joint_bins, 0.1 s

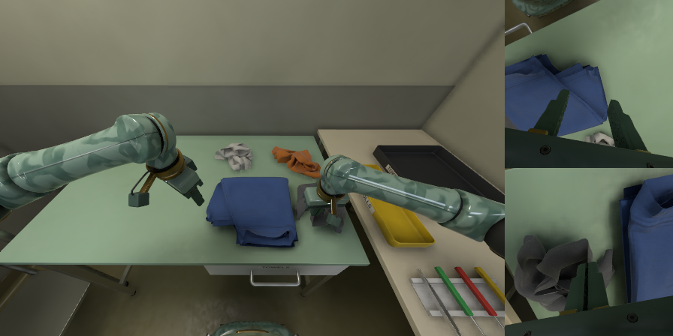R joints 64 48 -74 114 95 -106 93, 436 -206 886, 10 1 -99, -7 100 0, 2. L joints 79 46 -71 125 116 -117 79, 414 163 1008, 13 -9 -99, 58 82 1, 51. Torso joints 342. Base. Head 0 45. Camera 146 0 1380, 71 0 -71, 0 -100 0

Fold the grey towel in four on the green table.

134 132 132 131 135 126 119 7 128 128 128 128 128 128 128 118 128 128 128 128 128 128
